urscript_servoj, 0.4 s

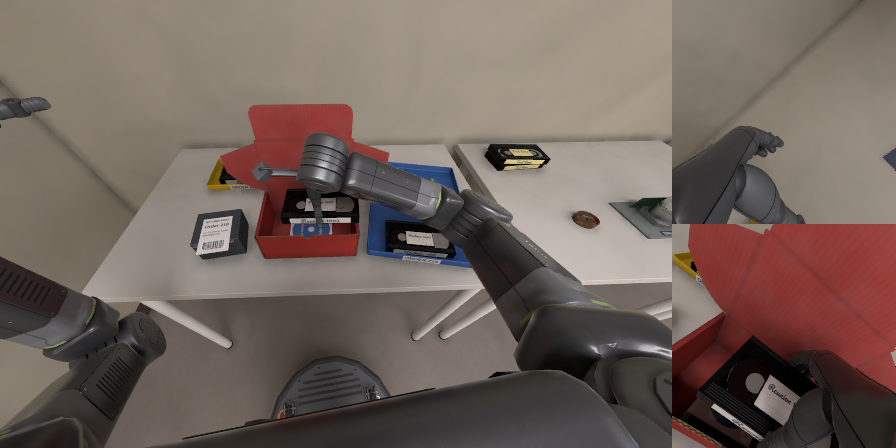R joints 68 19 -63 110 35 -108 74, 470 -31 148, 0 0 -100, 100 -10 0, 96, tips 15 -3 126, 21 112 120, 4 110 123, -12 109 120, -28 104 103. L joints 37 20 27 135 23 -85 84, 466 379 423, 89 -45 -1, -45 -89 -5, 96, tips 15 12 123, 21 -106 124, 4 -106 125, -13 -107 122, -28 -104 102. Torso joints 314. Base. Head -9 49. Camera 81 -11 550, 62 -10 -78, -15 -99 1
servoj([1.1815, 0.3242, -1.1044, 1.9247, 0.6047, -1.8880, 1.2888]) # right
rq_move(0) # right
set_thumb([0.015, -0.003, 0.126]) # right
set_index([0.021, 0.112, 0.120]) # right
set_middle([0.004, 0.110, 0.123]) # right
set_ring([-0.012, 0.109, 0.120]) # right
set_little([-0.028, 0.104, 0.103]) # right
servoj([0.6541, 0.3420, 0.4725, 2.3592, 0.3942, -1.4906, 1.4706]) # left
rq_move(0) # left
set_thumb([0.015, 0.012, 0.123]) # left
set_index([0.021, -0.106, 0.124]) # left
set_middle([0.004, -0.106, 0.125]) # left
set_ring([-0.013, -0.107, 0.122]) # left
set_little([-0.028, -0.104, 0.102]) # left
set_torso([0.314])
set_base([0.000, 0.000, 0.0000])
set_head([-0.1536, 0.8616])

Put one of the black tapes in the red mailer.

servoj([1.2058, 0.2239, -1.1325, 1.8336, 0.5787, -1.8830, 1.3008]) # right
rq_move(33) # right
set_thumb([0.014, 0.038, 0.125]) # right
set_index([0.020, 0.091, 0.125]) # right
set_middle([0.005, 0.094, 0.125]) # right
set_ring([-0.012, 0.098, 0.124]) # right
set_little([-0.028, 0.104, 0.102]) # right
servoj([0.6561, 0.3428, 0.4714, 2.3613, 0.3948, -1.4932, 1.4718]) # left
